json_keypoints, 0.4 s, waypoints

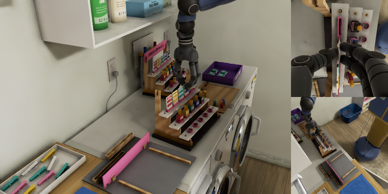R 891 -241 192, -6 0 -100, -99 10 6, 0, tips 0 -13 177, 15 9 178, -15 10 178. Camera 431 815 720, 48 -75 -46, -85 -53 -4
{"arm": {"points": [898.3, -241.2, 311.7, 901.4, -241.7, 191.3, 881.3, -239.6, 192.4], "thumb": [0.0, -13.2, 176.5], "index": [15.2, 8.9, 178.1], "middle": [-15.2, 9.9, 178.0]}}

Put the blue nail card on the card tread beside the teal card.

{"arm": {"points": [899.1, -241.6, 309.6, 903.5, -242.1, 189.2, 881.2, -239.9, 190.5], "thumb": [0.0, -15.4, 176.7], "index": [15.2, 11.0, 178.2], "middle": [-15.2, 12.0, 178.1]}}
